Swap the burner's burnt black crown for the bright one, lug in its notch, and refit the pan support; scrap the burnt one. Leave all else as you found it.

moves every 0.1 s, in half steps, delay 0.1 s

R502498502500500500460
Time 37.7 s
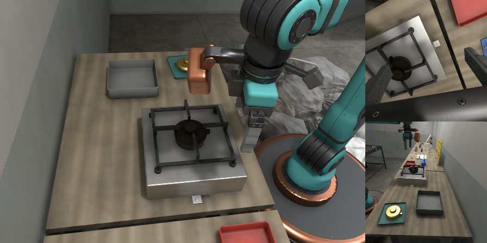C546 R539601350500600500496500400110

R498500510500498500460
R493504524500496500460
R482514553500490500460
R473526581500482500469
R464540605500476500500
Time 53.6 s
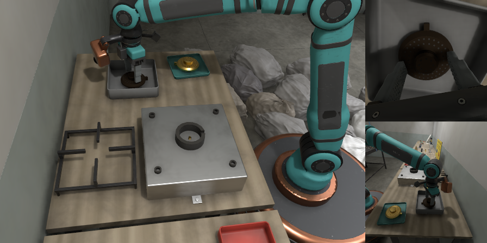C546 R468655459500600500556500417062

R590430553500470500500
R609446565500466500500
R619470572500466500500
R624484575500468500500
R627496577500468500500
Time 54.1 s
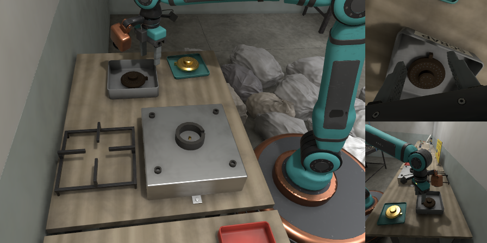C546 R487644471499600499573500431062

R627500577501470499500
R625506575502474499500
R619512570502482499500
R595518555
R569520538
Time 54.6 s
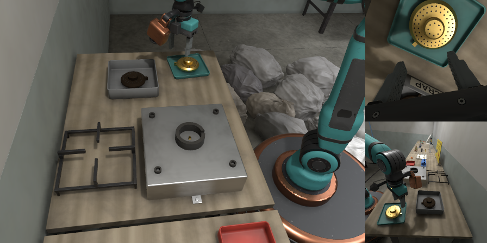C546 R510644485499600499584500445062

R536516519
R517508508
hold
hold
hold
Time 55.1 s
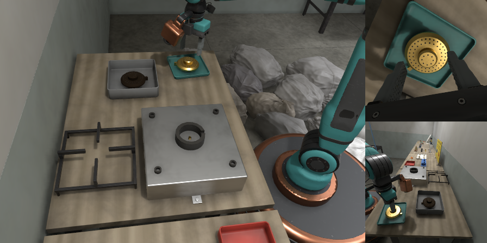C546 R518648490500600499584500446062

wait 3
R501498497
hold
hold
R497506492
R494518487
R492536484
R492546484
R495544489
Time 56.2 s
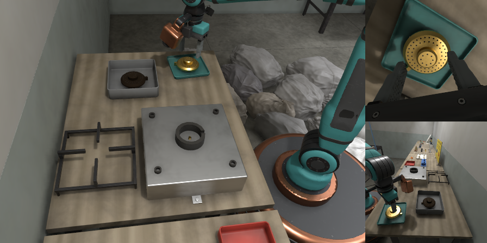C546 R518650489500600500584500446062

R500536493
R501520497
hold
hold
R502498499500498500460
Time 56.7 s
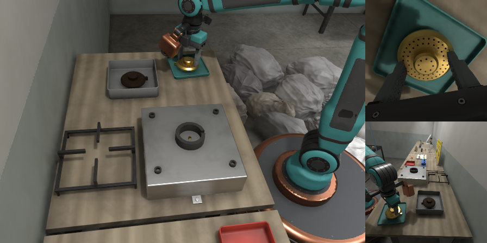C546 R517657487500600500584500446062

R502498499500498500460
R502498499500500500460
R502498499500500500465
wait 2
R502486499502502499500
R502474496500508500500
